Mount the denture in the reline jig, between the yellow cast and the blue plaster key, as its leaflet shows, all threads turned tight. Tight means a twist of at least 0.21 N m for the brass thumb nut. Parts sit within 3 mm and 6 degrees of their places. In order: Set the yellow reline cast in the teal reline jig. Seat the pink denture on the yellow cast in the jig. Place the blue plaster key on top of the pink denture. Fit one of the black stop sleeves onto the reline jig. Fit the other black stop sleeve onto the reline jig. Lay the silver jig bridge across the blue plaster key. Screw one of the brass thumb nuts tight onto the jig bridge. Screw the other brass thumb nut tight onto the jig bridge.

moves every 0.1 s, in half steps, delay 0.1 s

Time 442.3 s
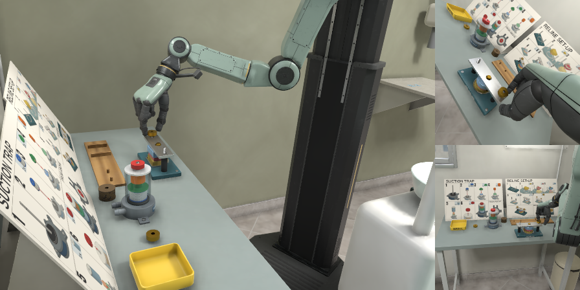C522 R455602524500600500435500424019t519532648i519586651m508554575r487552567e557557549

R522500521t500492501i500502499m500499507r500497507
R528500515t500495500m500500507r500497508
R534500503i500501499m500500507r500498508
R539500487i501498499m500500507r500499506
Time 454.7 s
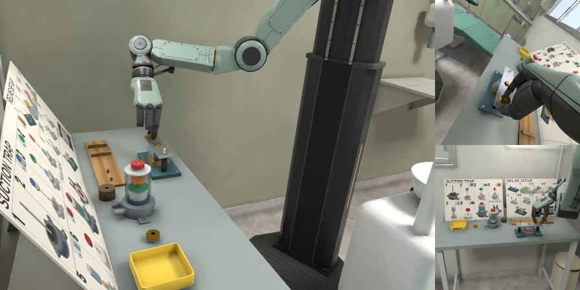C522 R455603517500600500527500404012t519534649i521576650m507553589r487548579e528543547

R500500500500518500500m500500496r500500497
R500500500500538500500m500500496r500500497
R500500500500560500500m500500496r500500497
R499500502500574500500m500500496r500501497
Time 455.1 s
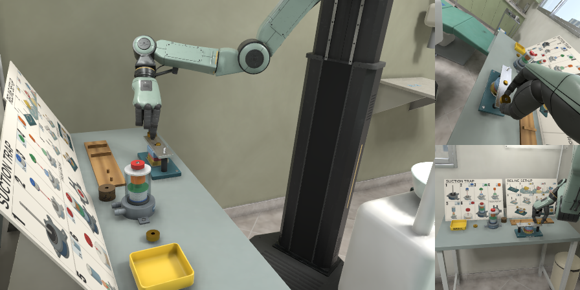C522 R455603517500600500513500401010t518535648i521575650m508553584r487549574e532546548

R499500502500580500500m500500496r500501497
R499500502499576502500
R499500502501548503500m500500497r500501497
hold
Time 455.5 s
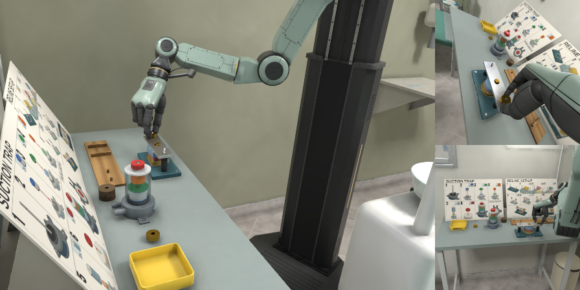C522 R455603518501600500463500407010t518535648i521576650m508553579r487549571e549554548

R499500502500502500500t506527491m500501498r500501498
Rm500501498r500501498
R499500502500504500500
R500500500502528501500
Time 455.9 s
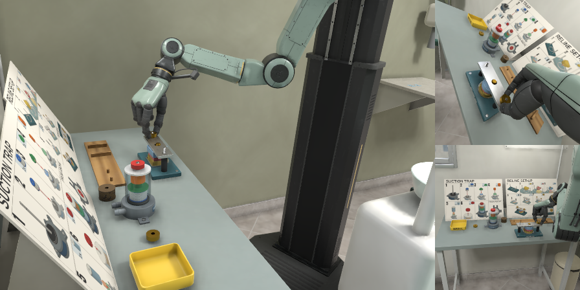C522 R455603518500600500450500413010t518535648i521576650m508554577r487550568e551555548

R500500500502552501500
R502500501500554500500
R501500503500548500500
R499500502500544500500
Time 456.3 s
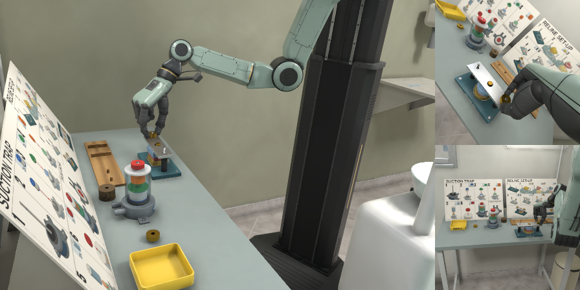C522 R455603518500600500426500433010t518536648i521576650m508554575r487551567e559558547

R502500501500544500500
R502500501502544501500
R502500501502544501500
R501500503500544500500t507527491i504476491r500501500
